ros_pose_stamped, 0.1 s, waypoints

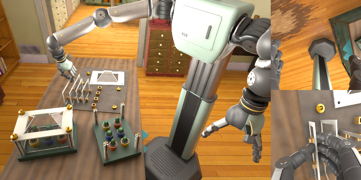R 517 -577 114, -25 2 -97, -67 71 19, 0, tips 0 -9 144, 23 7 146, 0 7 146, -23 6 146. L 448 382 378, -1 0 -100, 40 -92 0, 126, tips 0 76 145, 23 -74 147, 0 -74 147, -23 -74 147. Base. Camera 931 440 847, -56 -56 -61, -74 67 6
right_pose: {position: {x: 0.5174, y: -0.5771, z: 0.1141}, orientation: {x: 0.374, y: -0.919, z: -0.056, w: 0.114}}
right_gripper: {position: 0.0000}
right_thumb: {thumb_x: 0.0000, thumb_y: -0.0087, thumb_z: 0.1443}
right_index: {index_x: 0.0230, index_y: 0.0070, index_z: 0.1460}
right_middle: {middle_x: 0.0000, middle_y: 0.0069, middle_z: 0.1459}
right_ring: {ring_x: -0.0230, ring_y: 0.0062, ring_z: 0.1465}
left_pose: {position: {x: 0.4484, y: 0.3818, z: 0.3776}, orientation: {x: -0.979, y: -0.206, z: 0.003, w: 0.002}}
left_gripper: {position: 0.1261}
left_thumb: {thumb_x: 0.0000, thumb_y: 0.0757, thumb_z: 0.1449}
left_index: {index_x: 0.0230, index_y: -0.0741, index_z: 0.1465}
left_middle: {middle_x: 0.0000, middle_y: -0.0741, middle_z: 0.1465}
left_ring: {ring_x: -0.0230, ring_y: -0.0741, ring_z: 0.1465}
base: {forward: 0.0000, left: 0.0000, turn_left: 0.000}

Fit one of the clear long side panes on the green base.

right_pose: {position: {x: 0.5163, y: -0.5752, z: 0.1148}, orientation: {x: 0.373, y: -0.919, z: -0.056, w: 0.115}}
right_thumb: {thumb_x: 0.0000, thumb_y: 0.0088, thumb_z: 0.1353}
right_index: {index_x: 0.0230, index_y: -0.0019, index_z: 0.1421}
right_middle: {middle_x: 0.0000, middle_y: -0.0008, middle_z: 0.1425}
right_ring: {ring_x: -0.0230, ring_y: -0.0044, ring_z: 0.1418}
left_pose: {position: {x: 0.4484, y: 0.3820, z: 0.3775}, orientation: {x: -0.980, y: -0.200, z: 0.003, w: 0.001}}
base: {forward: -0.0001, left: 0.0004, turn_left: 0.000}
